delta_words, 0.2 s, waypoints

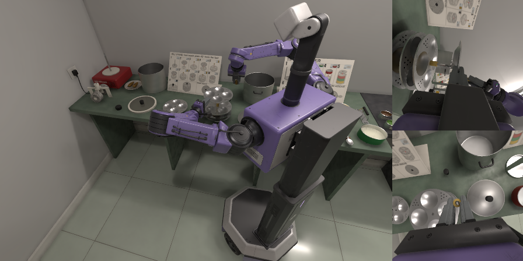R 205 607 1046, 12 91 40, 96 0 -29, 17. L 27 694 990, 52 0 86, 0 -100 0, 3. Base. Camera 871, -4 69 72, 100 6 0

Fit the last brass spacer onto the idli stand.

R left 69 down 9 near 7 tipaway 3 ccw 1 close 17 L right 0 tipaway 0 close 3 B500500500
